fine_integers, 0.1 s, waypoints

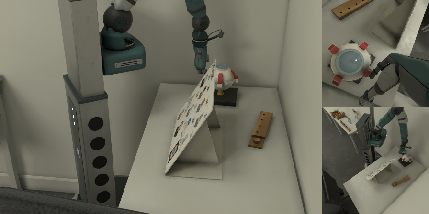R 441 -15 126, 41 44 -80, -55 -58 -60, 39, tips 15 -12 123, 20 43 119, 5 40 64. Base. Camera -426 -1558 887, 34 81 -47, 92 -40 -2
44086,-1534,12598,-23469,9299,-3090,3862,1543,-1201,12305,2013,4323,11932,503,4000,6367,0,0,0

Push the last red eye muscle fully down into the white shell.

44177,-1593,12220,-23482,9266,-3076,4413,1495,-1174,12272,2215,5529,12386,502,4002,6358,8,0,0
